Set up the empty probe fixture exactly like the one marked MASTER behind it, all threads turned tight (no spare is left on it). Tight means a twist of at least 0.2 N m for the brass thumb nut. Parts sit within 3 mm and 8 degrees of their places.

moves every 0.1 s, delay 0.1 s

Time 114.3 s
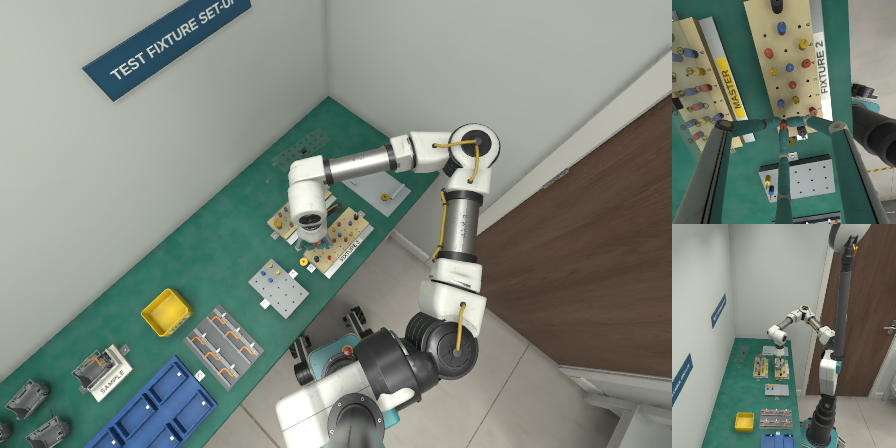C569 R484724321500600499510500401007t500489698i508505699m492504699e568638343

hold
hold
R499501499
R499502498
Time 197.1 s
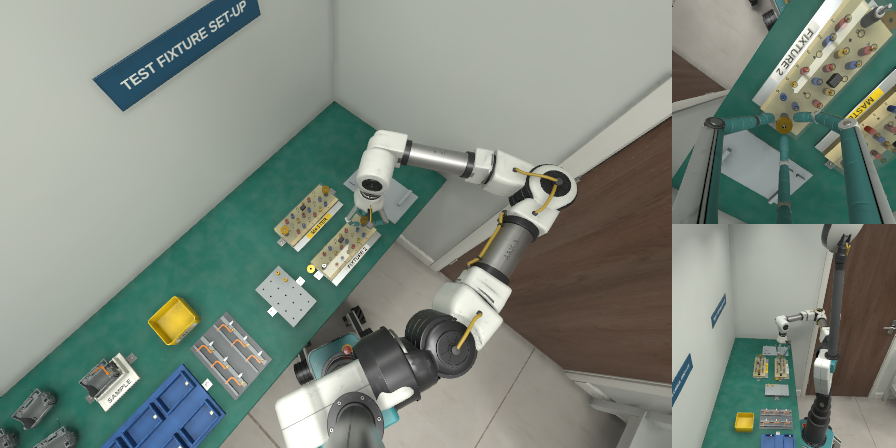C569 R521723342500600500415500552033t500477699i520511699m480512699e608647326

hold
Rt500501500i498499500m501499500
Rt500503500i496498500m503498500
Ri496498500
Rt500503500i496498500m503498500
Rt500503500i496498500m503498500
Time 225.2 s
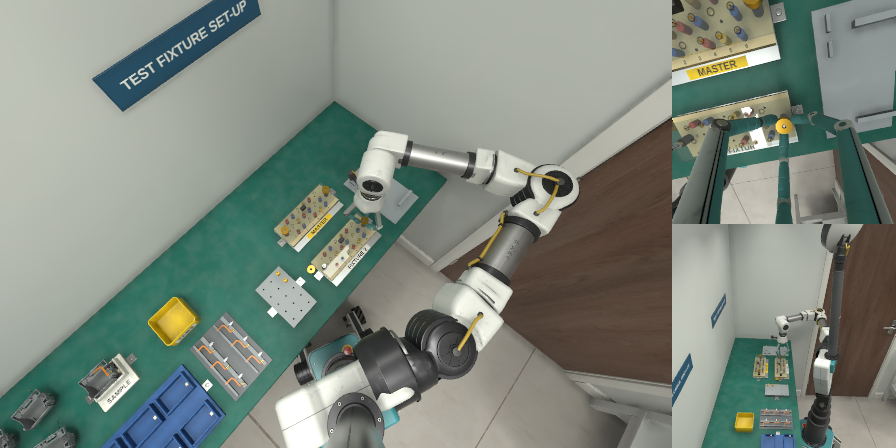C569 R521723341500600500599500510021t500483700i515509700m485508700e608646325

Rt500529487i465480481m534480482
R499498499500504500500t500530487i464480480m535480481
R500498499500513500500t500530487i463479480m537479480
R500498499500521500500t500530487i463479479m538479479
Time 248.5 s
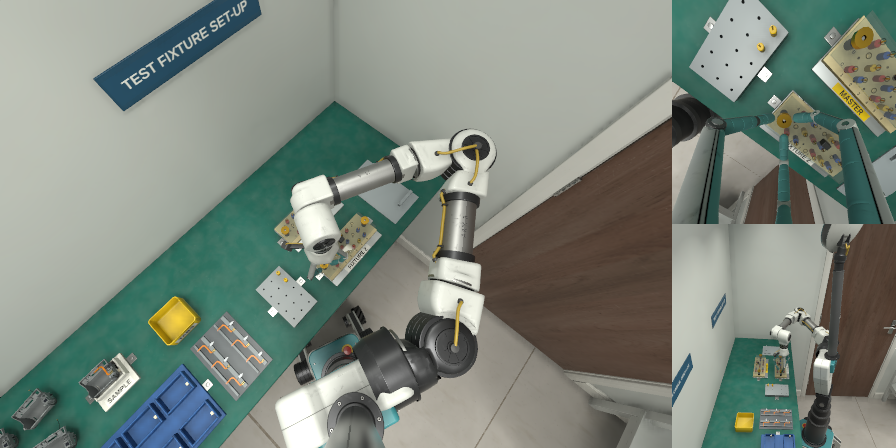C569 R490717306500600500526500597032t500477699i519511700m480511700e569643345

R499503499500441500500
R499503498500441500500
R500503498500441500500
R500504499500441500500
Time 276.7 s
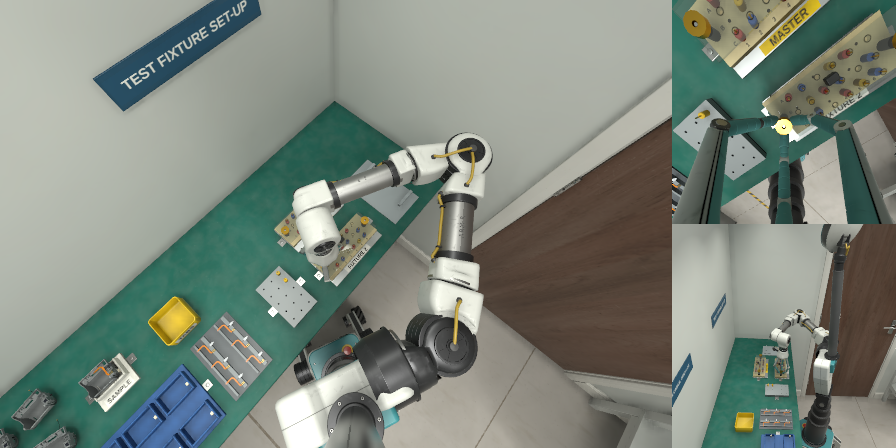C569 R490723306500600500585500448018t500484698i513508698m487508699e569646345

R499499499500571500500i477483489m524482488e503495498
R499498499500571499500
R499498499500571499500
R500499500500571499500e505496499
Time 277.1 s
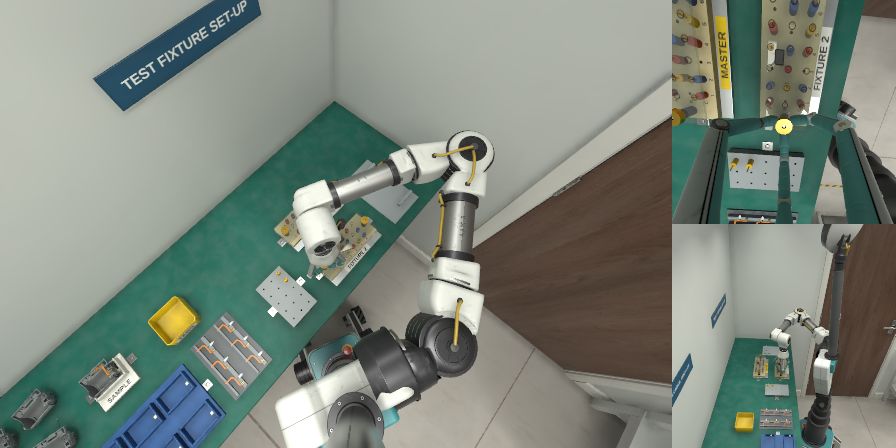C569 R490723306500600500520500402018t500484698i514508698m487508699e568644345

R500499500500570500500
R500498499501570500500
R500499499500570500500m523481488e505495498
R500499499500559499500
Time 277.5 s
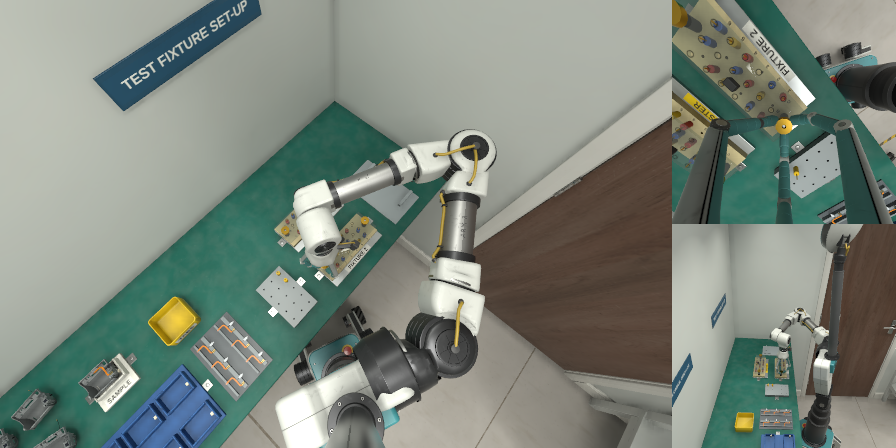C569 R490723305500600500442500418018t500484698i514508698m487508699e569642345

R500498499500537499500
hold
hold
R500499499500501500500
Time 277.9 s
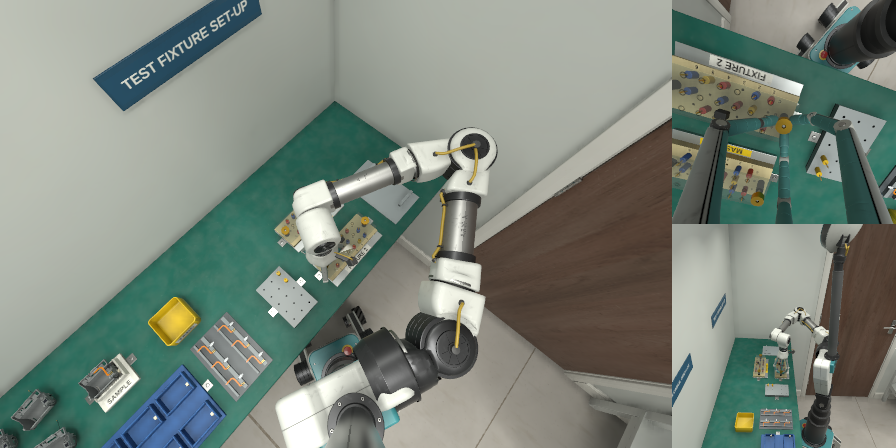C569 R490723305500600500419500441018t500484698i514508698m487508699e569641344

hold
R500498499500499500500t500515495i482488492m518485492
R500498499500496500500t500505499i494496498m506495498
R500497499500490500500t500499500i501500500m499500500
R500497499500478500500t500499500i501500500m499501500
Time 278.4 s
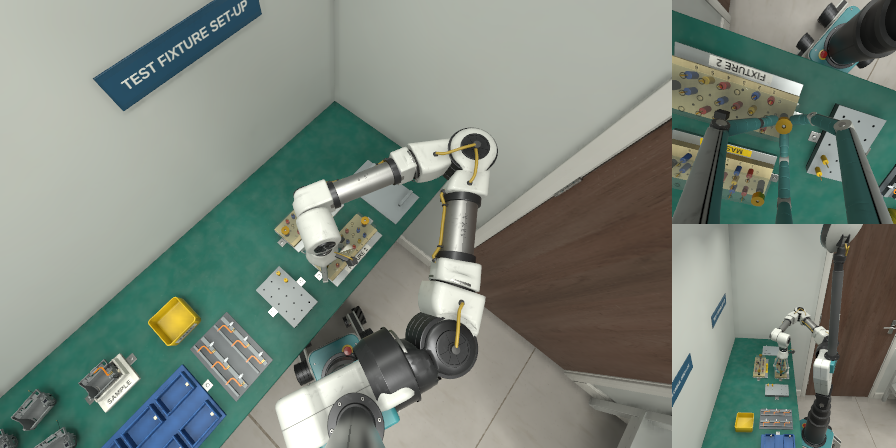C569 R490723306500600500421500439020t500483699i514509699m486508699e569641344

R500498499500464500500t500498500i501500500m499501500
R500498499501449500500t500498500i501500500m499501500e504504500
R500499499501439500500t500497500i502500500m498501500
R499499499500433500500t500498500
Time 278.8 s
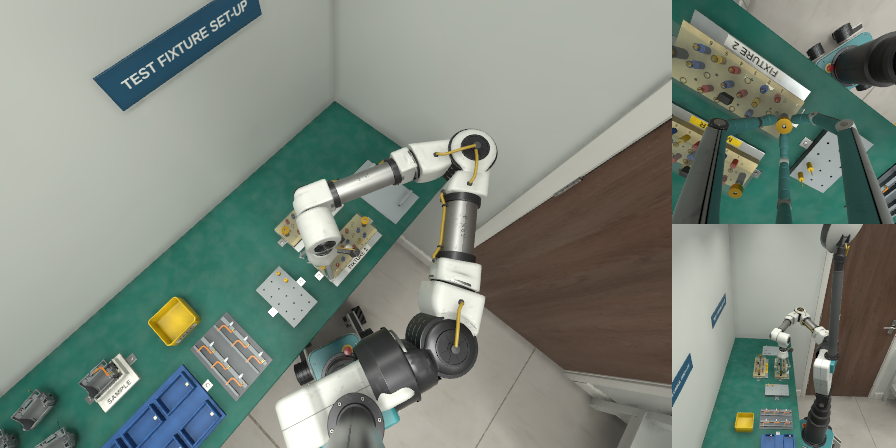C569 R490722306500600500453500412025t500481699i516510699m484510699e569642345

R499499498500431500500e503505500
R499499499500430500500i501501500m499501500
R500499498500429501500t500499500i501501500m498501500
R500499498500429500500t500498500i502501500m498501500e504505500
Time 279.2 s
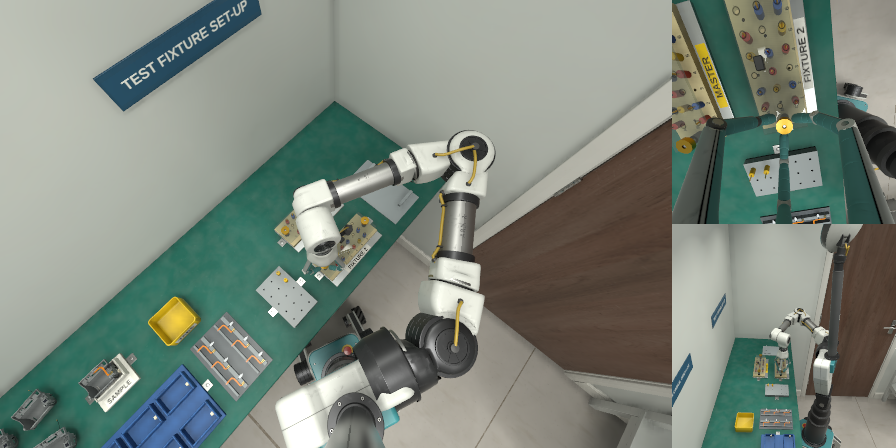C569 R490722306500600500531500405029t500479699i518510699m482511699e569644345

R500499499500429500500i502501500
R499499499500429500500
R499499499500430500500m499500500e504505500
R499499498500430501500
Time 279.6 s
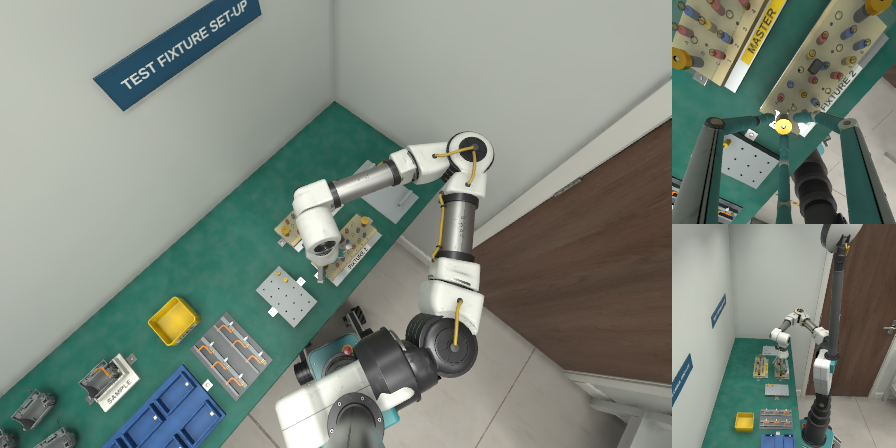C569 R490722306500600499595500468033t500477699i520511699m480511699e569646345

R499499499500430501500
R499499498500429501500e504505499
R500499499501429500500t500499500
R500499499501429500500
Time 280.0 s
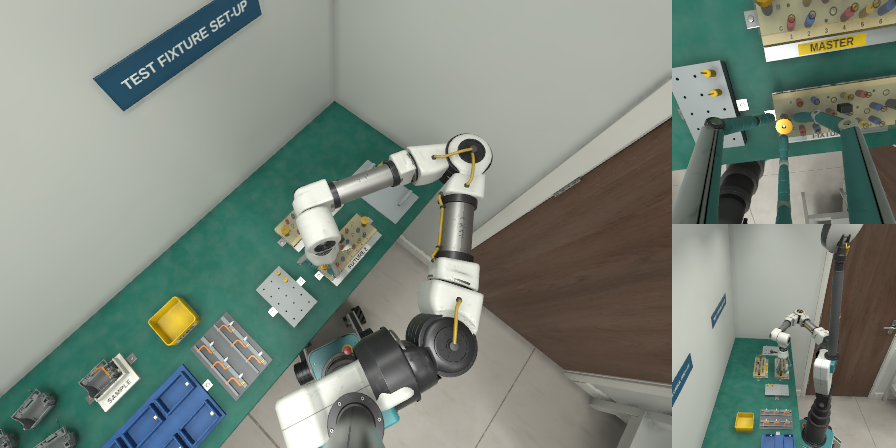C569 R490723306500600499593500538033t500477699i520511699m480511699e569647345

R500499498500429500500
R499499499500430500500e505505500
R499499499500430500500
R499499499500430500500
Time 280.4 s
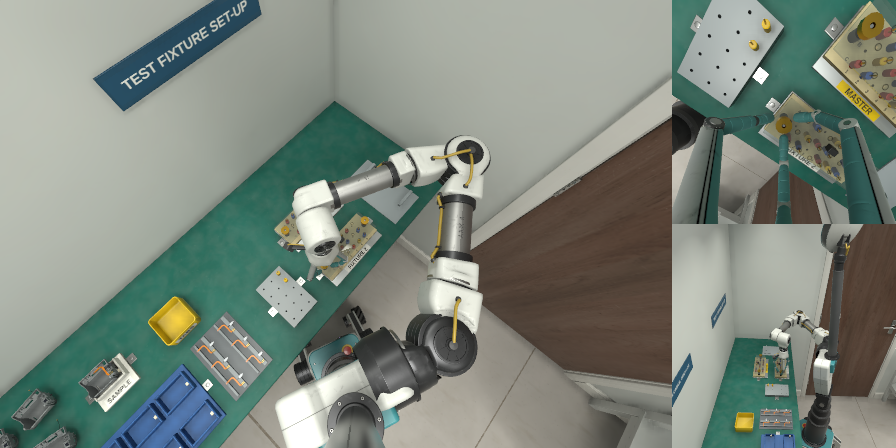C569 R490722306500600500536500593034t500476699i520511699m480511699e569649345

R499499498500429500500e505504500
R500499499500429500500
R500499499500429500500
R500499499500429500500e504504499
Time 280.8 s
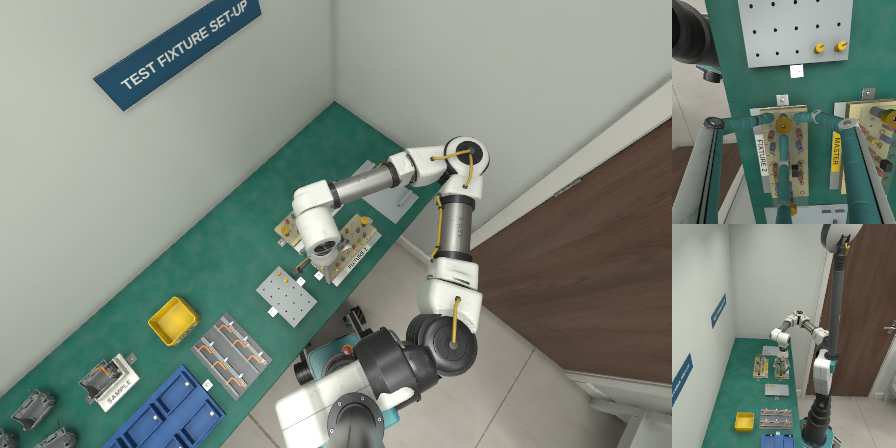C569 R490722306500600500456500590034t500476699i520511699m480511699e569650346

R499500499500430500500
R499500499500430500500
R499500498500433500500e504504500
R499500498500452500500
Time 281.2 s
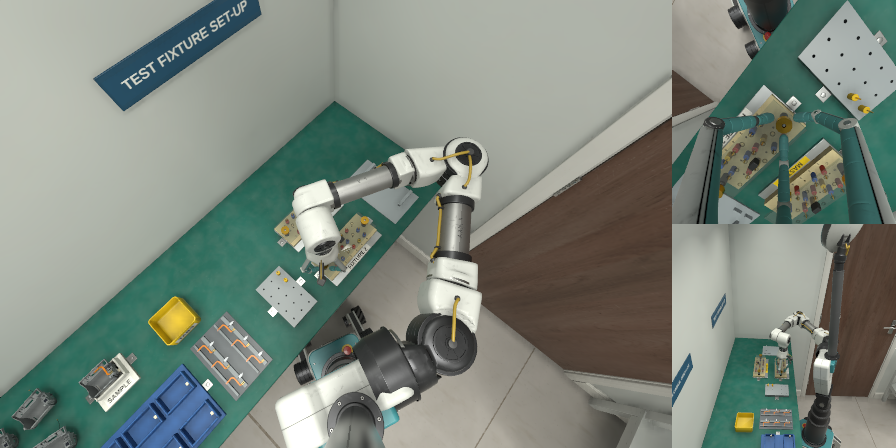C569 R490723306500600500404500530034t500476699i520511699m480511699e568652346

R499499498500474500500
R500499498
R500499499
hold
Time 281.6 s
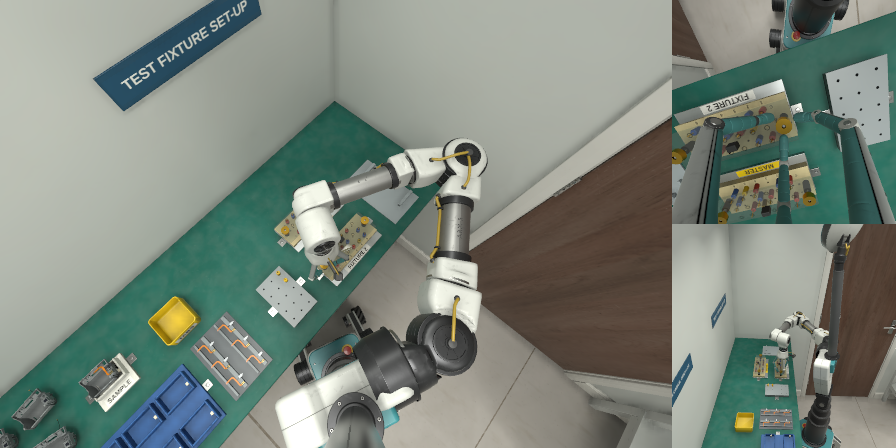C569 R490723306500600500400500497034t500476699i520511699m480511699e568651346

hold
Rt500504500i496498500m504498500
Rt500509500
Rt500503500m504498500
Rt500503500i497498500m504498500
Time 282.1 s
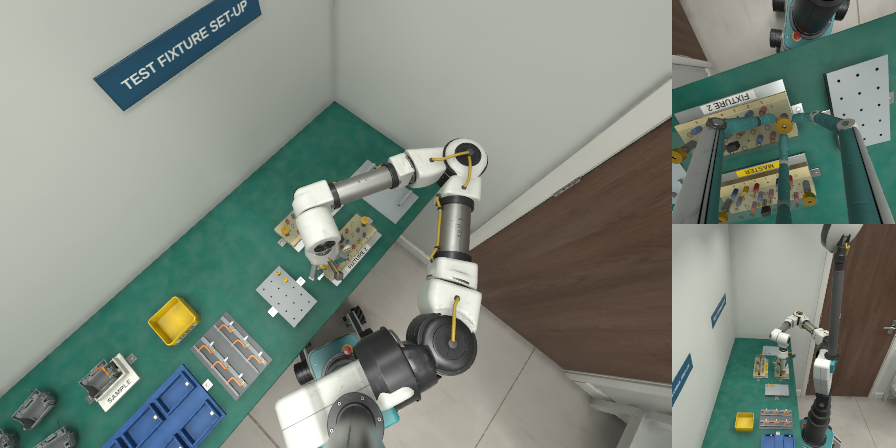C569 R490723306500600500400500498025t500482699i517510699m483510699e568651346

Rt500499500i496498500
Rt500503499i495497498m505497498
Rt500511496i485491494m515491494
Rt500519493i475486489m524486489
R500499499500511500500
R499499499500531500500i477487490
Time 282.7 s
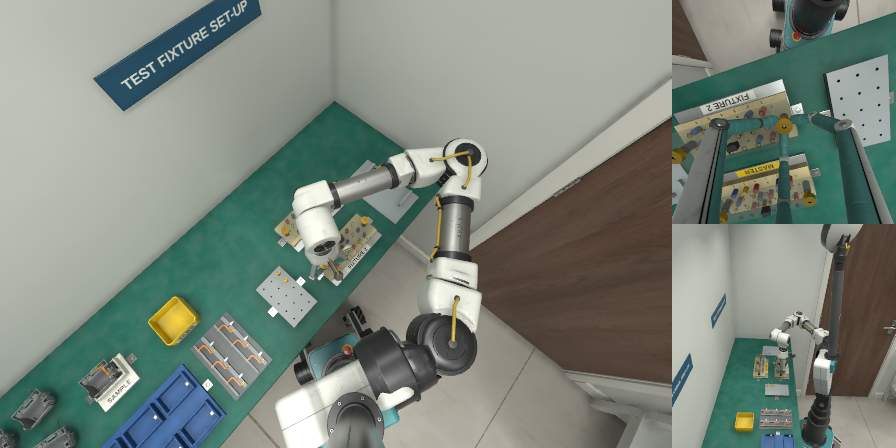C569 R490723306500600500400500500019t500484698i514509699m487508698e569652346

R499499499501550500500i478486490
R499498498501561500500t500516495m521486491e502495499
R499498498501565500500m520486491
R499498498500566500500
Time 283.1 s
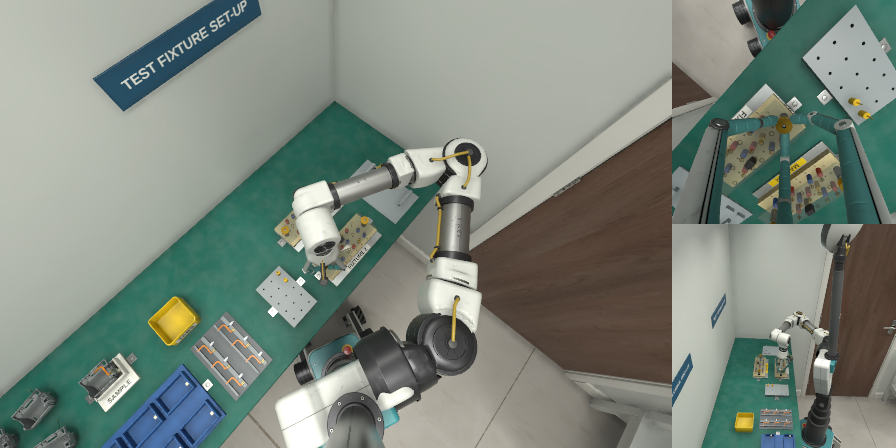C569 R490723306500600500419500559019t500484698i515508698m488508698e568651346

R499499498500566500500i478489491
R499499499500566500500t500518494i476488490m521485490e505497499
R499498499500566500500t500520493i473486488m524483488
R499498499500566500500t500523491i471484486m528481486
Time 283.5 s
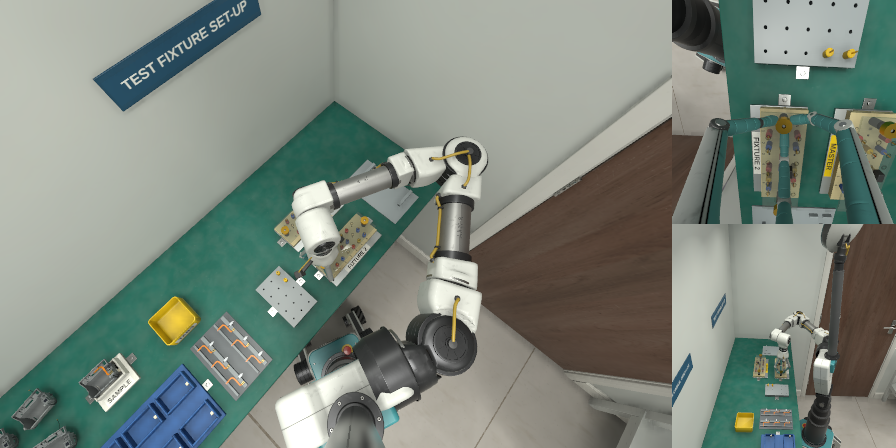C569 R490723306500600500482500598018t500484698i514508698m487508698e568650346

R499499499500566500500t500524490i470483485m529481485
R499499499500566500500t500524491e505498499
R499498499501562500500
R499498499501557500500i470482485m530480484
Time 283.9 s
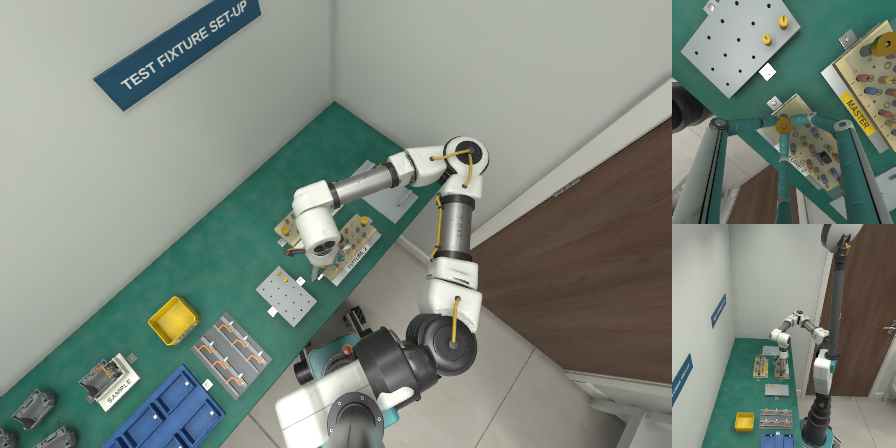C569 R490723306500600500555500584018t500484698i514508698m488508698e568649346

R499498499501544500500
R499498499500526500500
hold
R499498499500503500500t500524491m529479485
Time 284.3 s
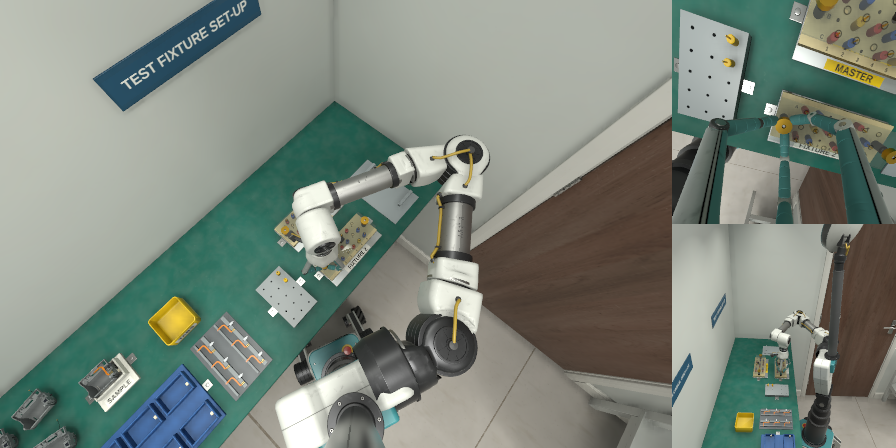C569 R490723306500600500582500557018t500484698i514508698m488508698e568649345

hold
hold
Rt500527489i465480482m532476482
Rt500529487i463479480m535474479
R499498499500502500500t500530487i462478480
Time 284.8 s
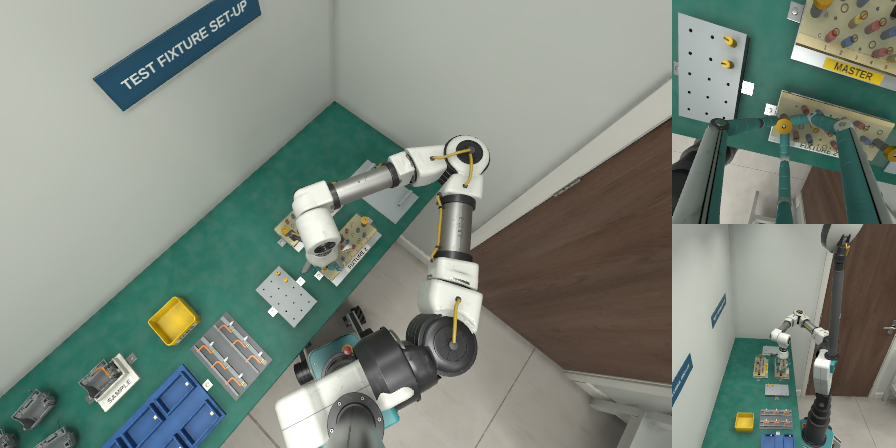C569 R490723306500600500582500557018t500484698i514508698m488508698e568649345

R498498500500511500500e505497499
R498498500500522500500
R498498501501530500500m536473479
R498498501501533500500
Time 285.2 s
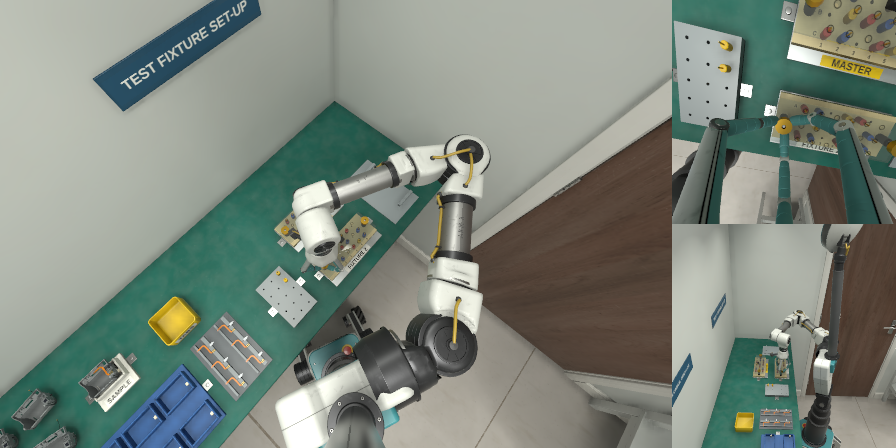C569 R490723306500600500590500544018t500485697i513508698m487508698e568648345

R498498502501534500500
R498498502500533501500
R498498502500524501500
hold
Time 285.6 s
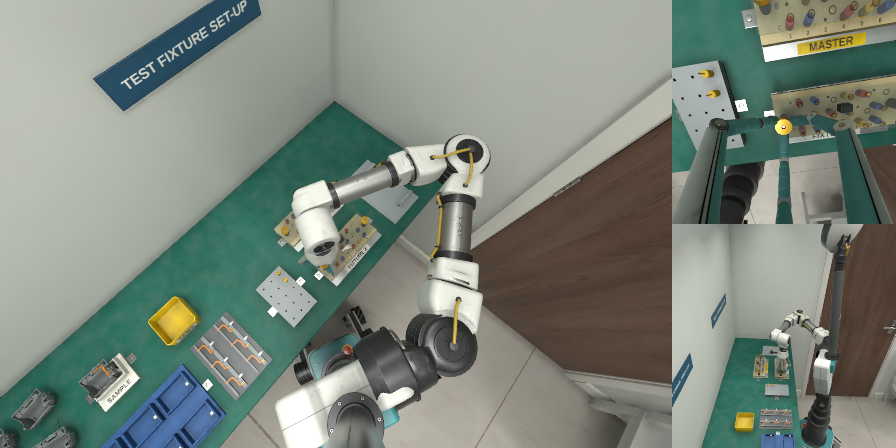C569 R490723306500600500600500505018t500485697i512508698m487509699e568648346

R498498502501505500500
Ri464478480m537472477
hold
Rt500529488m536472478
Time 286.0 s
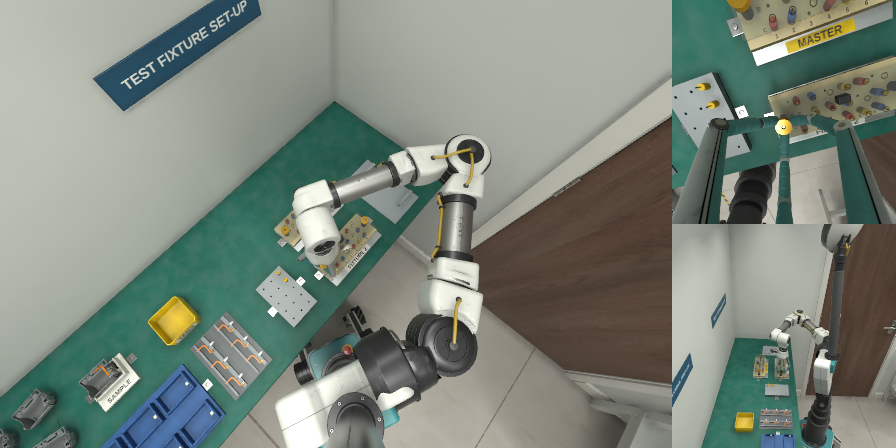C569 R490723306500600500600500501018t500485697i513508698m487509699e568648346

R498498502500504500500
R499498502500511500500e505497498
R499498502501517500500
R499498502501521500500m536471477
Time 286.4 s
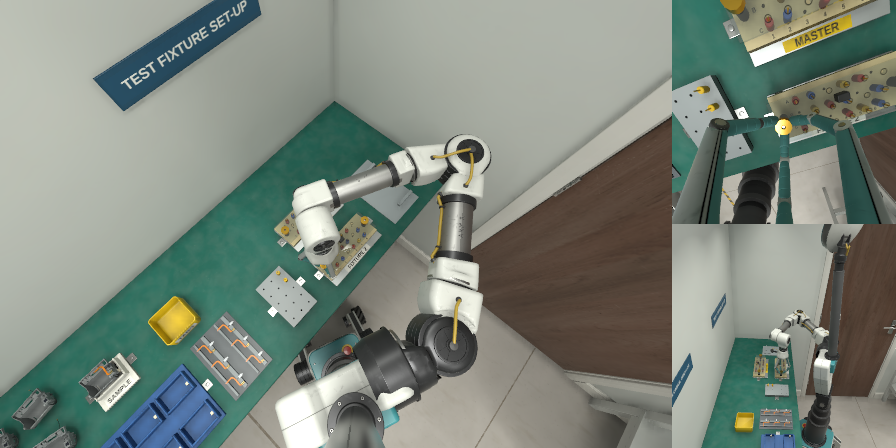C569 R490723306500600499600500492018t500485697i513508698m487509699e568647346

R499498501501518500500
hold
R499498502
Ri463480480m535469477
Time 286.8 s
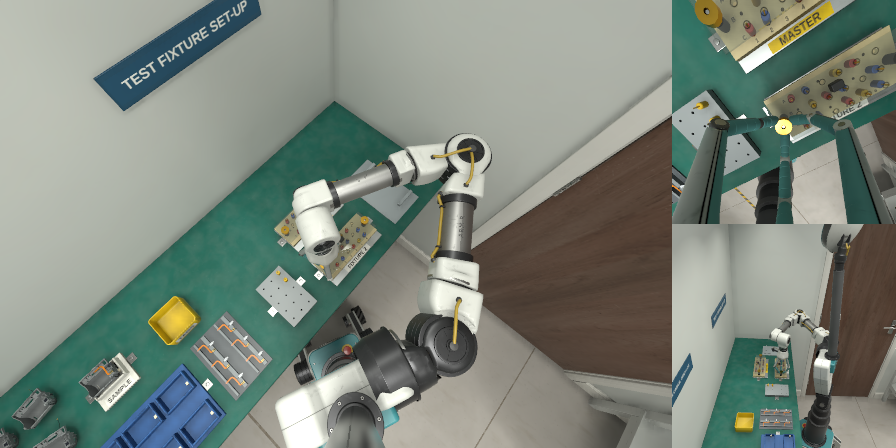C569 R490723306500600500597500478018t500485697i513507698m488509698e568647346

hold
hold
R499498502501508500500
R499498502501515500500
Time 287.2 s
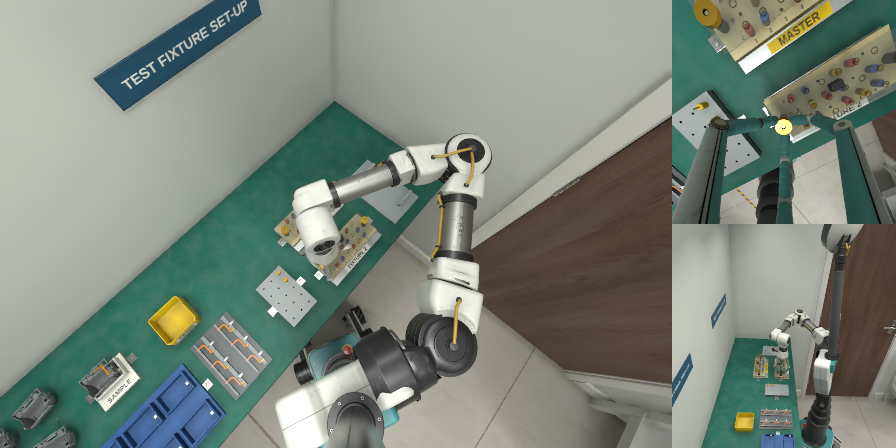C569 R490723306500600500597500476018t500485697i513507698m487509699e568647346

R499498502501520500500t500530488i464481481m534468477
R500498502501520500500
R500498502501515500500
hold
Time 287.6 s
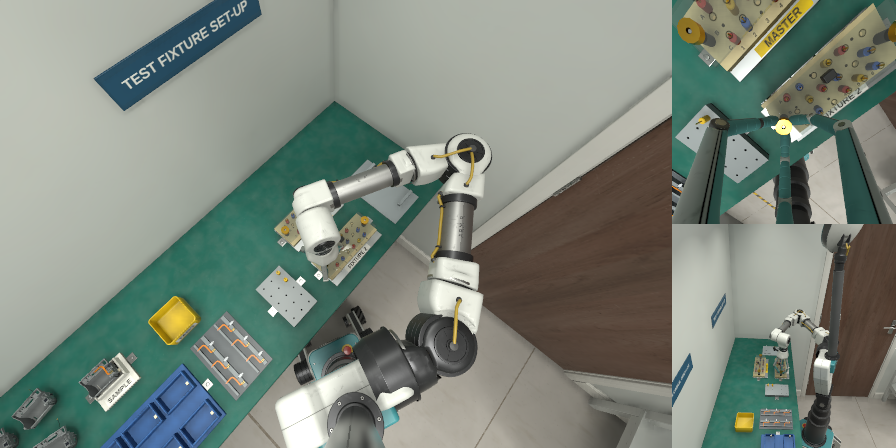C569 R490723306500600500590500457018t500485697i513507698m487509699e569647346

hold
Rt500529488i463482481m534467477
hold
hold
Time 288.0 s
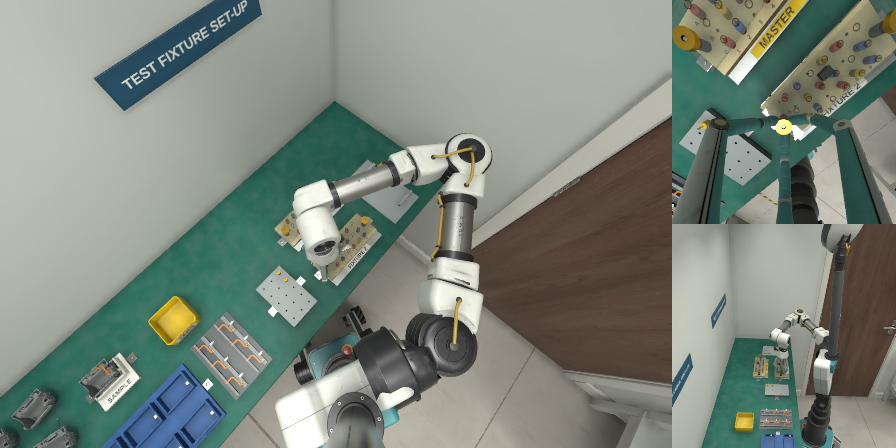C569 R490723306500600500589500455018t500485697i513507698m487509699e569647346

R500498502500508500500t500530488i464483482m533466477
R500498502500515500500
R500498502501520500500e505497499
R500498501501521500500
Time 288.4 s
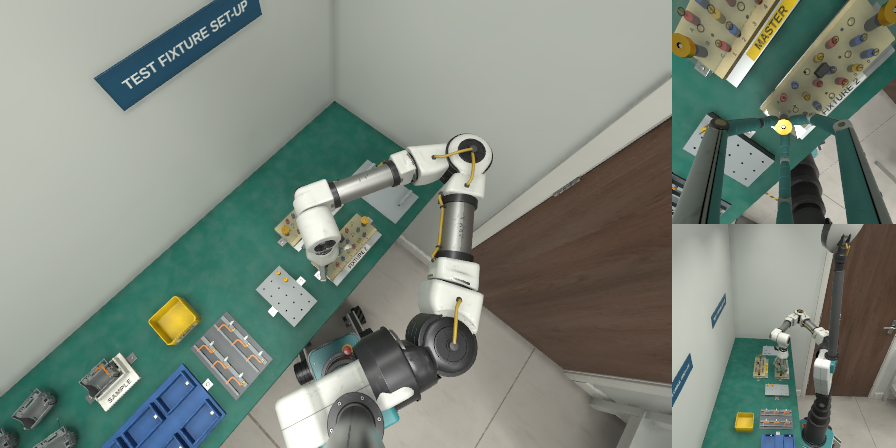C569 R490723306500600499583500444018t500485697i513507698m487509699e569647346

R500498501501515500500
Rt500529488i464484482m533465476
hold
R500498502501502500500
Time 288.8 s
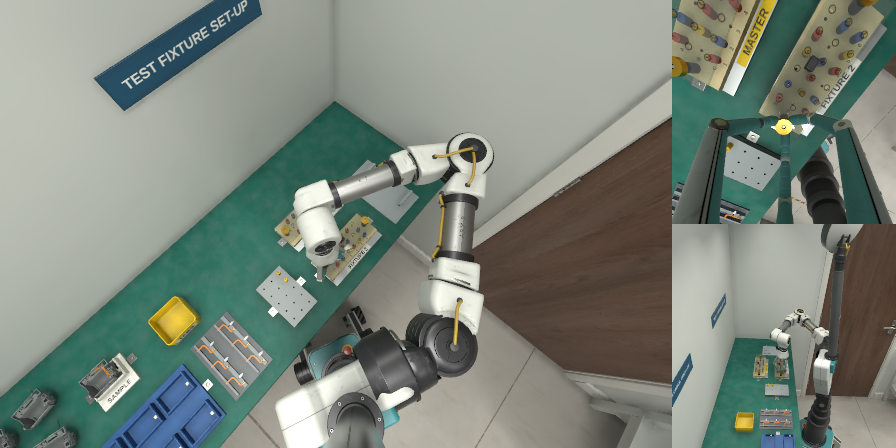C569 R490723306500600500576500435018t500485697i513507698m488510698e569646345

Ri464485482m532464476
hold
R500498502500508500500
R501498501500519500500i464486483m532463476
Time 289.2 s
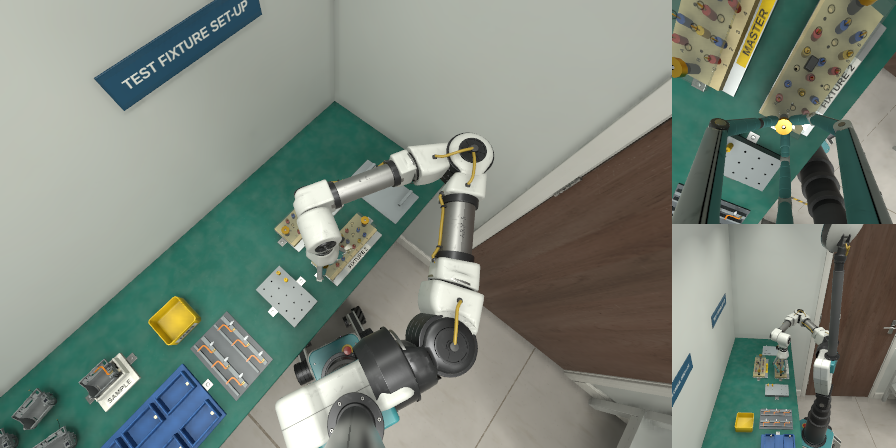C569 R490723306500600500575500434018t500485697i513507698m488510698e569646346

R501498501500523500500
R501498501501518500500
hold
hold
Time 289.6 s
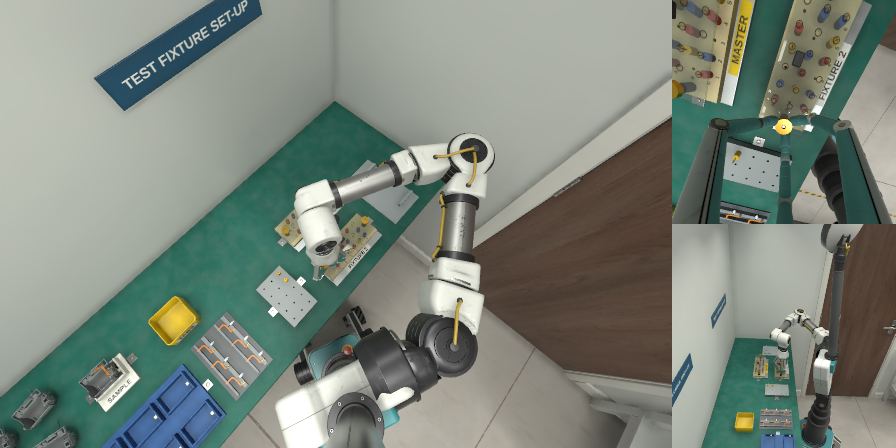C569 R490723306500600500560500420018t500484697i512508698m488510698e570646345

Ri466485484m531462476
hold
Rt500523492i474489489m529474483
Rt500508498i491496497m509489496
Rt500499500i500501500m499500500
Rt500499500i501501500
Rt500498500i501501500m499499500
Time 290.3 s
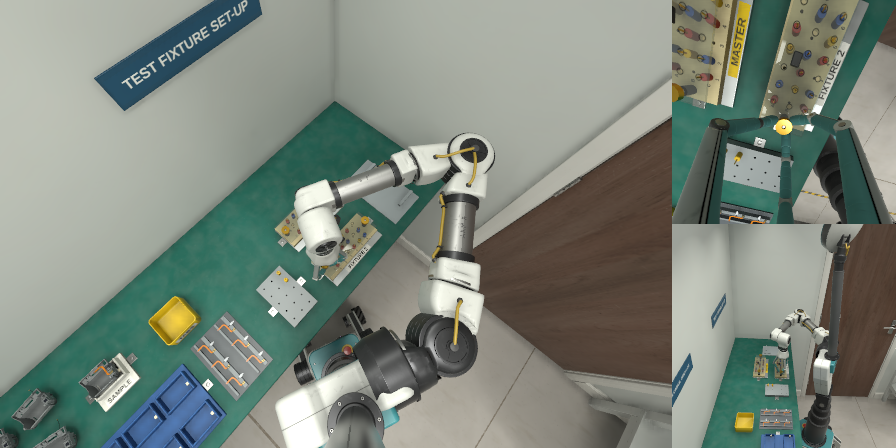C569 R490723306500600500560500420022t500483698i513509698m486512699e570646345

Rt500498500i502501500m499499500
Rt500497500i503501500m499499499
Rt500499500
Rt500501500m500498499
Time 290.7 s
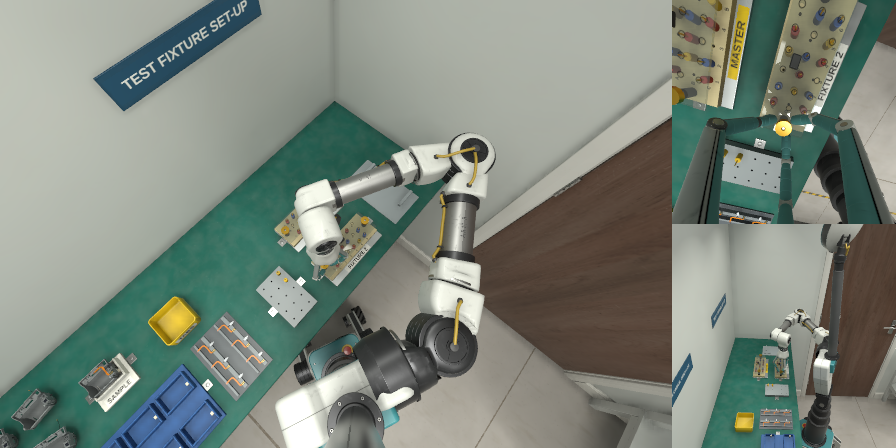C569 R490723306500600500559500419027t500480698i516510698m484514699e570646345

Rm500497499
R499497499
R500486500
R503475504500499500500
R517472519500495500500m502498500e534489488
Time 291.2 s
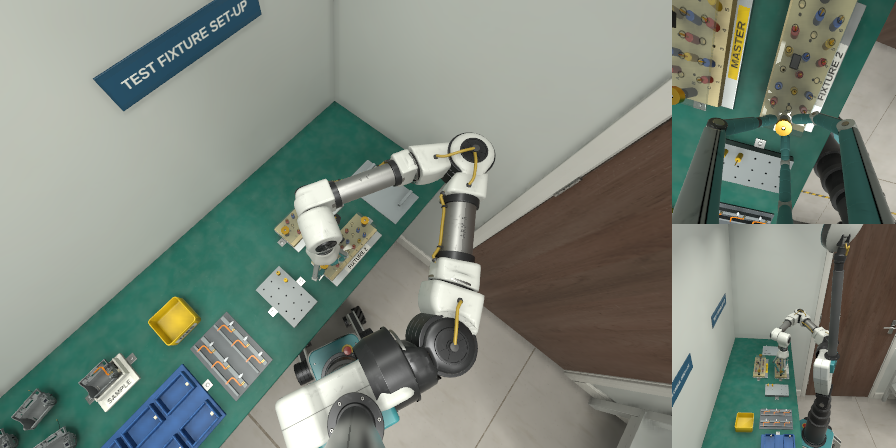C569 R490721306500600500559500419027t500481698i517510698m482512699e570644344

R533478536500491500500t500499500i502501500m499500500
R546487550500487500500t500497501i503501501m497501501
R553495556500484500500t500496501i503501501
R553500558500483499500m498501501
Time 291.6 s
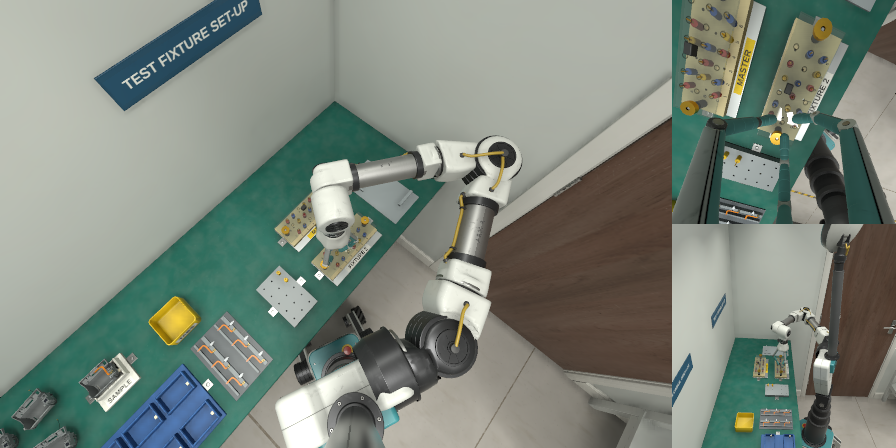C569 R501714319499600500567500426030t500479699i519511699m481511699e591645337

R551501556501484499500t500498500
R542501547501487499500m499500500
R533500536501491500500t500499501
R519500521501494500500
